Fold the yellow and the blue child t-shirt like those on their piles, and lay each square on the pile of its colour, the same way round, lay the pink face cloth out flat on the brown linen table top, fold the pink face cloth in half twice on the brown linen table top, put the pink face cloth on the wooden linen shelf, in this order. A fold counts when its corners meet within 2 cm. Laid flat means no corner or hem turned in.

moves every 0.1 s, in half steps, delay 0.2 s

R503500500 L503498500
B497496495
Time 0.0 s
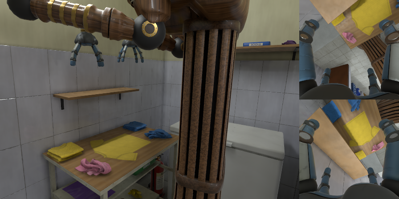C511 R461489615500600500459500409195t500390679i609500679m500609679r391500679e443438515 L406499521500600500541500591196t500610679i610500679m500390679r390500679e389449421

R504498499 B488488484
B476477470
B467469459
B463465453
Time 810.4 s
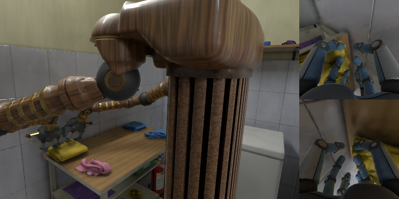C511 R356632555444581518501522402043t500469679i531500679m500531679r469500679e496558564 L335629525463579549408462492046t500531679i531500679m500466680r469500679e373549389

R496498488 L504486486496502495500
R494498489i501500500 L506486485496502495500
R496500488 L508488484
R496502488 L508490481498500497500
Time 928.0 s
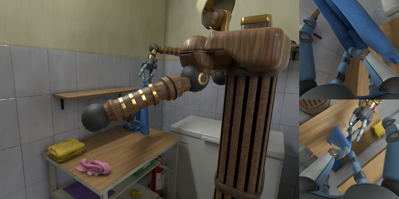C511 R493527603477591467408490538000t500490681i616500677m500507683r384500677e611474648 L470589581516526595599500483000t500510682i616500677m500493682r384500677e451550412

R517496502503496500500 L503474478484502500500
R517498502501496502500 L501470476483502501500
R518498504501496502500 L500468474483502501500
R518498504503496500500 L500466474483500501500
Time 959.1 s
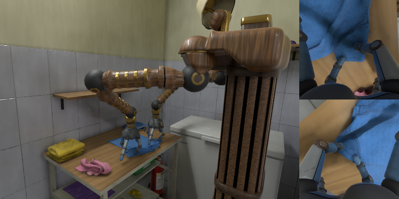C511 R516647594500600500407500536039t500471679i646500657m500529679r355500658e584518649 L471648537501600500595499470039t500530679i645500659m500471679r354500658e440519455

R508500507t500499500 L495500491
R506500508 L495502491m499498501
R506500508503500500500m499501500 L497502492
R507500509t500499500 L498500494
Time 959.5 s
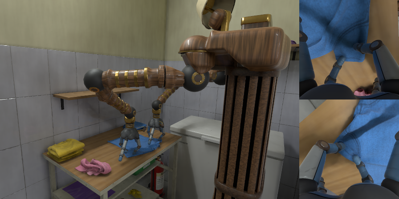C511 R517647596500600499407500537038t500471679i646500657m500529679r355500658e586518649 L469648535500600500595500470039t500529679i645500659m501471678r354500658e439519454

R506500511 L498502494
R507500512 L498502494
R507500512t500499500m500501500
R507500512 L499502496
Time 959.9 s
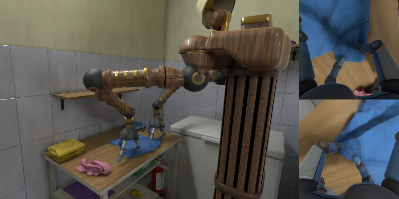C511 R518647598500600500407500537039t500471679i646500657m500529679r355500658e587517650 L468648534500600500595500470040t500529679i645500659m500470679r354500658e439518452

R507500512 L499502496
R507500512t500499500 L499502496
R507500512 L499502496
R507500512
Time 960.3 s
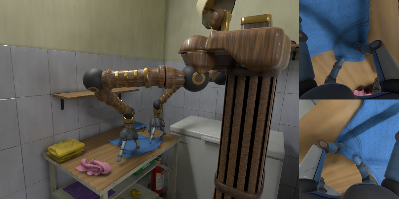C511 R520647601500600500407500537040t500470679i646500657m500530679r355500658e590517651 L468648534500600500595500470040t500529679i645500659m500470679r354500658e439518452

R506500511500500500500t500499500
R506500508e504496502 L499502496500500500500m498498501
R506500508e500496500
Lt500501501
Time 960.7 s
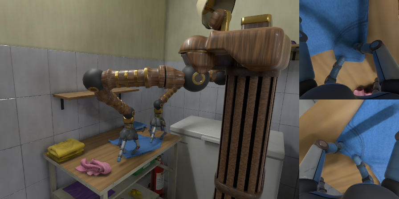C511 R521647604500600500407500537040t500470678i646500657m500530679r355500658e592516651 L468648533500600500595500470040t500529679i645500659m500470679r354500658e439518452

Rt500499501
Rm499501500
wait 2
R501500502
R504500505
R505500506 L502502496t500502500
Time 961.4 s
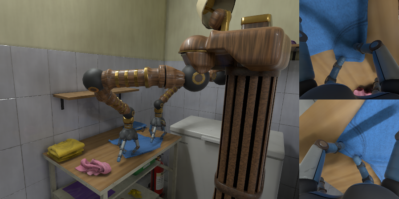C511 R521647605500600500407500537040t500470679i646500657m500530678r355500658e592516651 L467648533500600500595500470040t500529679i645500659m500470679r354500658e439518452

R506500508m499500501
R505500509
R505500509
R506500511
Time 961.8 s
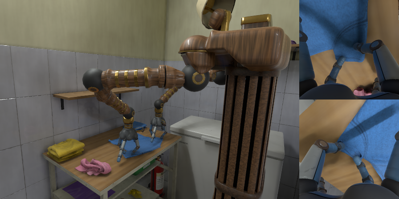C511 R522647607500600500407500537040t500470679i646500657m500530679r355500658e594515652 L468648533500600500595500470041t500530679i645500659m500470679r354500658e439518451

R507500512m499500500
R507500512
R506500511m500500499
R506500511 Lt500500501
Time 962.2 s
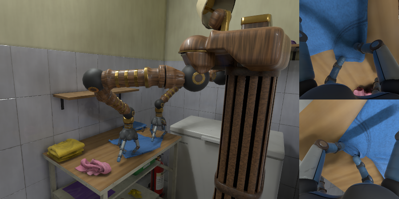C511 R523647609500600500407500537041t500470679i646500657m499530679r355500658e596515652 L468648533500600500595500470041t500530679i645500659m500470679r354500658e439518451

R506500511m501500500
R505500509 L502504496
R506500508
R505500506e497496500
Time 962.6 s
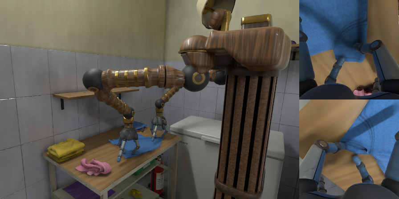C511 R524647612500600500407500537041t500470679i646500657m500530679r355500658e597515653 L468648533500600500595500470040t500529679i645500659m500470679r354500658e439518451

R504500505 Lm499499500
Rt500500501
Lt500502500
R500500500
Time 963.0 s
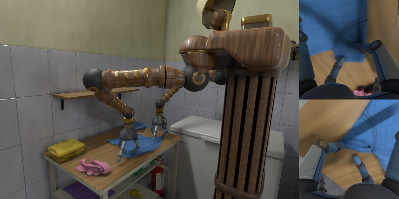C511 R525647613500600500407500537040t500470679i646500657m500530679r355500658e598514653 L468648533500600500595500470040t500529679i645500659m500470679r354500658e439518451

Rt500499500
hold
R502496499 L502500496i501500499m499500500
R503490500 L502494496498500501500t500497499i499500500m500505498r502500502
R502486503 L500488497t500494497i496500503m500510496r507500506
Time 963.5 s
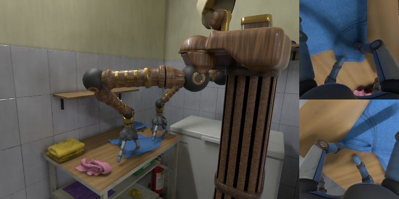C511 R525647613500600500407500537040t500470679i646500657m500530679r355500658e598513653 L468648533500600500595500470041t500530678i645500659m500470679r354500658e439518451

R502482503498498501500 L502482499t500492497i493500506m500511495
R502478503 L503478498t500502501i503500497m500496502r498500498e500484503
R502478503 L502478499t500505503i510500491
R502480503 L499480498i510500491
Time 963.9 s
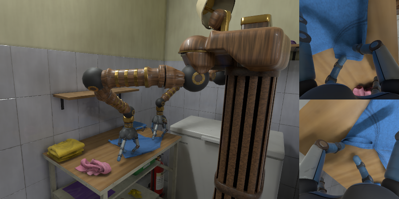C511 R525644614500600500407500536041t500470679i646500657m500530679r355500658e600511653 L468645533500600500595500470025t500524676i636500666m500479675r360500663e439516451

R504484502 L500484497i507500493
R503488500 L500488497i503500497
Li503500497
L502498499i503500497
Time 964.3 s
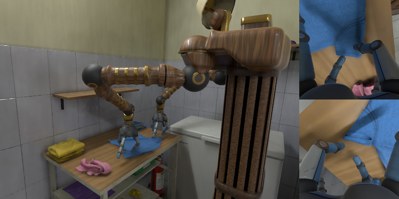C511 R526640615500600500407500536041t500470679i646500657m500530679r355500658e602508653 L467641533500600500595500470040t500530679i641500662m500470679r354500658e439513450

Li503500497
Li506500495
R503494498500496500500 L501494502500506500500
R505484493500486500500 L502486509500514500500
R507476489500478500500e496476498 L500476516500522500500
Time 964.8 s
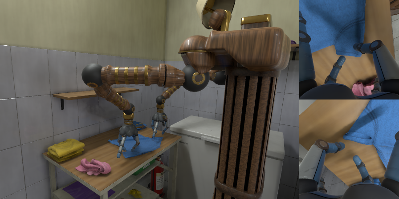C511 R526640615500600499406500535041t500470679i646500657m500530679r355500658e602508653 L467640533500600500595500468040t500530679i643500661m500470679r354500658e439513451

R508470488503474500500e492468496 L499470518500526500500e503476526
R510466487502470499500e495468497 L501468520500530500500
R508466488500470500500e498468497 L500468523500532500500
R508470488500472500500e500476497 L501470520500528500500
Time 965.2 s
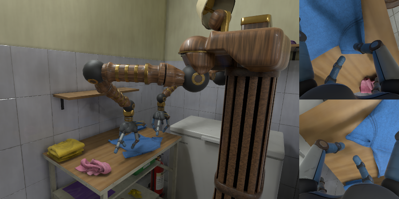C511 R527633613500600500401500516041t500470679i646500657m500530679r355500658e601501653 L467634537500600500587500450040t500530679i646500658m500470679r354500658e439507454

R507472489500476500500e496480495 L499474518500524500500
R505480491499484498500e495488497 L500482513500516500500
hold
hold
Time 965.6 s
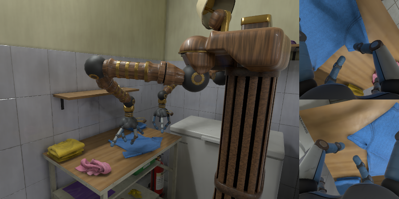C511 R529628611500600500400500498041t500470679i646500657m500530679r355500658e602495652 L467629542500600500576500435040t500530679i646500658m500470679r354500658e440503458

hold
hold
Lt500504501i499500501m500496501r501500501
Lt500521506i491500507m500477507r510500508
Lt500544507i479500515m500454507r521500515
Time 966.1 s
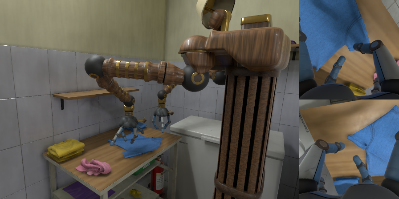C511 R529628611500600500400500498041t500470679i646500657m500530679r355500658e602495652 L467629542500600499576500435041t500530679i646500658m500470679r354500658e440503458

Lt500563502i471500518m500444504r529500518
Lt500552496m500444495r524500513
Lt500532494i482500508m500462493r518500508
Lt500518494m500476493
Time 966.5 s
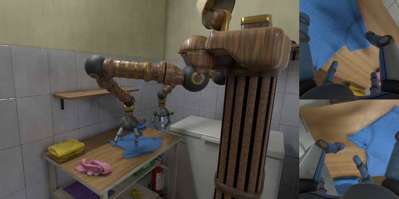C511 R529628611500600500400500498041t500470679i646500657m500530679r355500658e602495652 L467629542500600499576500435159t500592684i619500675m500414686r381500675e440503458

Lt500510497
Lm500495498
Rt500496501i498500502m500504501r501500501
Rt500477506i490500508m500523506r509500508
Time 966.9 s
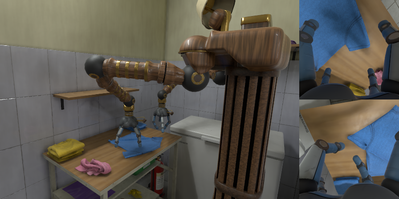C511 R529628611500600500400500498041t500470679i646500657m500530679r355500658e602495652 L467629542500600499576500435196t500610679i610500679m500391679r390500679e440503458

Rt500453507i477500516m500551507r522500516
Rt500438502i469500518m500564501r531500518
Rt500449496i473500514m500559494r528500514
Rt500465493
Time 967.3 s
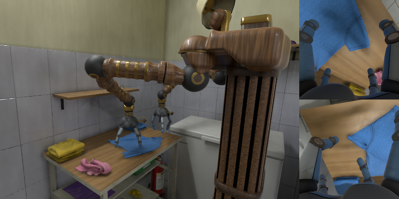C511 R529628611500600500400500498128t500426687i626500671m500573687r373500672e602495652 L467629542500600499576500435196t500610679i610500679m500390679r390500679e440503458

Rt500481494
hold
hold
R505498496501492502500t500509500i496500500m500497499r505500500 L500498500500508500500t500496500i496500500m500504500r504500500
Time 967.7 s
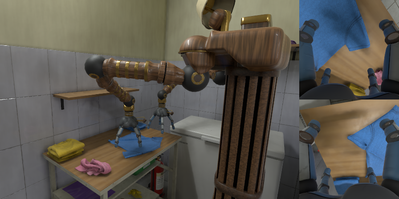C511 R529628611500600500400500498195t500389679i610500679m500609679r390500678e602495652 L467629542500600499576500435196t500610679i610500679m500390679r390500679e440503458

R506498495501484502500t500515500i490500500m500491499r510500500 L500498503500516500500t500490500i491500500m500509500r509500500
R507498492500482500500i488500500m500489499r513500500 L501498504500520500500t500488500i488500500m500512500r512500500
R507498492500480500500t500508500i488500500m500489500r512500500 L501498504500520500500t500490500i489500500m500512500r512500500
R508498494500478500500t500505500i488500500m500488500r513500500 L499498506500522500500t500493500i489500500m500512500r511500500
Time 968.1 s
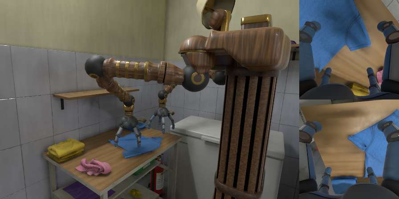C511 R530628610500600500401500488179t500402679i601500679m500601679r400500679e602495652 L467629542500600499569500428183t500601679i601500679m500399679r399500679e440503458

R508498494500476500500t500504500i488500500m500487500r513500500 L498498507502524499500t500495500i489500500m500512500r511500500
R507498492500474500500t500505500i488500500m500488500r513500500 L499498508503526500500t500495500i489500500m500512500r512500500e503500513
R508500491500474500500t500506500i488500500m500488500r513500500e490492497 L500498510501526502500t500494500i489500500m500512500r512500500
R509498493500472500500t500507500i488500500m500487500r513500500 L502498512500528500500t500493500i489500500m500512500r512500500
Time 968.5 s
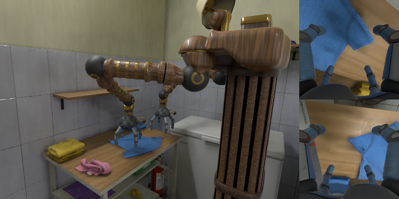C511 R531628609500600500405500470158t500408679i587500679m500586679r415500679e603494652 L466629544500600500555500416160t500592679i588500679m500414679r413500679e440503460

R509498493502470499500t500508500i488500500m500488500r513500500 L501498514500530500500t500492500i489500500m500512500r512500500
R511500491502470499500t500509500i488500500m500488500r512500500 L503500513500530500500t500491500i489500500m500512500r512500500
R509498493500468500500t500510500i488500500m500488500r512500500 L501498514500530500500t500491500i488500500m500512500r512500500
R509498493500466500500t500510500i488500500m500488500r512500500 L501498517500532500500t500491500i488500500m500512500r512500500
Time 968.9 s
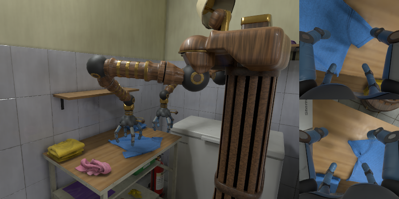C511 R533628608500600501414500449135t500418679i572500679m500572679r430500679e601492651 L466629548500600500534500406136t500583679i575500679m500428679r427500679e441503463

R509498493500466500500t500510500i488500500m500488500r512500500 L505498519501534502500t500491500i488500500m500512500r512500500e503504520
R508498491500466500500t500510500i488500500m500488500r512500500e504508502 L505498519501534502500t500491500i488500500m500512500r512500500e504502525
R510498490500466500500t500512500i488500500m500488500r512500500e515522506 L502498522500534500500t500489500i488500500m500512500r512500500e503504526
R509498493500466500500t500512500i488500500m500488500r512500500e511518504 L503498523500536500500t500488500i487500500m500512500r512500500e503508526
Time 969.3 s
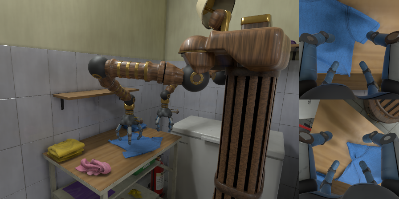C511 R535628607500600500430500428108t500430679i559500679m500558679r444500679e602491651 L467629552500600500509500400111t500572679i561500679m500442679r441500679e441504467

R509500493500464500500t500512500i488500500m500488500r512500500e498502501 L506500523500536500500t500488500i487500500m500512500r512500500e507510525
R509500493500464500500t500512500i488500500m500488500r512500500 L503498523500536500500t500487500i487500500m500512500r512500500e505508522
R508498491500464500500t500513500i488500500m500488500r512500500 L503498523501536502500t500487500i487500500m500513500r513500500e505510522
R507496492501464502500t500513500i488500500m500488500r512500500 L504498525502536503500t500487500i487500500m500513500r513500500e507508528
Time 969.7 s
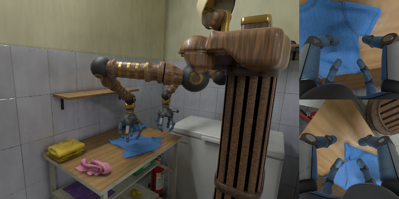C511 R537628606500600500453500412079t500445679i544500679m500544679r458500679e604492652 L467629558500600500481500402082t500557679i546500679m500456679r455500679e442504472

R507498492500464503500t500513500i489500500m500489500r505500500 L505498526502536506500t500487500i488500500m500506500r507500500e508500529
R508500491500464503500t500513500i494500500m500495500r505500500e511504504 L508498529503536508500t500487499i494500499m500506499r506500499e506502531
R508498494500464503500t500512500i496500500m500496500e525526509 L509498531503534508500t500487499i496500499r504500499e509504534
R507498492498464504500t500503499i494500498m500494498r507500498e522520508 L509500531503534508500t500498499i494500498m500507498r507500498e513504533
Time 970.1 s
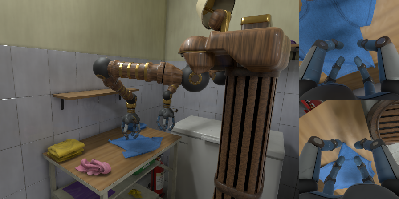C511 R538628604498600500479499402050t500462679i532500679m500532679r468500679e604491652 L468629564497600502454500411054t500540679i533500679m500466679r466500679e444505478

R507500492498464504500t500502500i498500500m500498500r502500500e508506501 L508500532503534508500t500499500i499500500m500501500r502500500e510504533
R505498491500466503500t500502499i498500499m500498499r501500499 L508500532503534508500t500499500r499500500
R505498491500468503500t500506498i495500498m500496498r504500498 L510500533503534508500t500495499i498500499m500502499r502500499
R504498492500468503500t500501500i501500500m500501500r499500500 L510500535502532506500t500499500i501500500m500499500r499500500
